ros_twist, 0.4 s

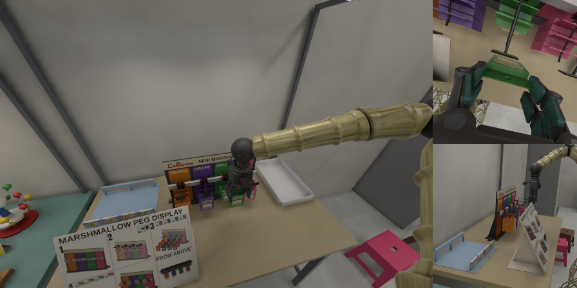R 545 -96 238, 0 -1 -100, 23 -97 1, 69. Base. Camera 139 0 760, 84 0 -55, 0 -100 0

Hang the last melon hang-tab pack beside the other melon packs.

twist: {linear: {x: 0.001, y: 0.027, z: -0.015}, angular: {x: 0.00, y: 0.00, z: 0.00}}
gripper: {position: 0.067}
cmd_vel: {linear: {x: 0.000, y: 0.000}, angular: {z: 0.000}}
